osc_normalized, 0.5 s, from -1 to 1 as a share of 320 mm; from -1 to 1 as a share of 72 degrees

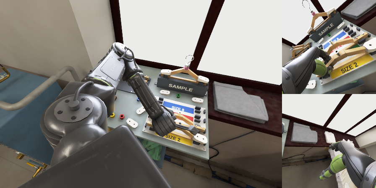R 579 -114 399, 0 0 -100, 100 0 0, 96, tips 15 -12 123, 21 106 124, 4 106 125, -13 107 122, -28 104 102. L 351 236 73, 4 0 -100, -80 -60 -3, 8, tips 15 -35 124, 23 -58 125, 7 -59 125, -10 -43 56, -22 -41 51. Base. Head 54 48. Camera 70 65 639, 39 54 -74, 81 -59 0

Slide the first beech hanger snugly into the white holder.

[0.000, 0.000, 0.000, 0.000, 0.000, 0.000, -1.00, 0.000, 0.000, 0.000, 0.000, 0.000, 0.000, 0.000, 0.000, 0.000, 0.000, 0.000, 0.000, 0.000, 0.000, 0.000, -0.008, 0.008, -0.036, -0.035, -0.022, 0.000, 1.00, 0.000, 0.000, 0.000, 0.000, 0.000, 0.000, 0.000, 0.000, 0.000, 0.000, 0.000, 0.000, 0.000, 0.000, 0.000, 0.000, 0.000, 0.000, 0.000, 0.000]
